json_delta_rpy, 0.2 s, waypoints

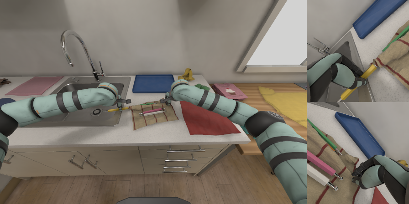R 595 -89 930, 0 0 -100, 99 14 0, 0, tips 12 38 102, 19 45 105, 3 46 104. L 556 186 941, 0 -2 -100, -98 -21 0, 7, tips 12 -27 105, 16 -47 106, 4 -47 106. Base. Head 0 35. Camera 155 1 1362, 73 0 -68, 0 -100 0

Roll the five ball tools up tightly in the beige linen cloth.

{"right": {"position": {"x": 0.0, "y": -0.2, "z": 0.0}, "thumb": {"thumb_x": 5.0, "thumb_y": 24.7, "thumb_z": -14.2}, "index": {"index_x": -2.8, "index_y": -18.0, "index_z": -9.3}, "middle": {"middle_x": 1.3, "middle_y": -8.2, "middle_z": -4.0}}, "left": {"position": {"x": 0.1, "y": 7.4, "z": -1.4}, "grip": 0.00, "thumb": {"thumb_x": 2.4, "thumb_y": -22.2, "thumb_z": -8.1}, "index": {"index_x": 0.3, "index_y": 12.8, "index_z": -5.2}, "middle": {"middle_x": 0.0, "middle_y": 7.4, "middle_z": -3.7}}, "base": {"forward": 0.1, "left": -0.1, "turn_left": 0.0}}
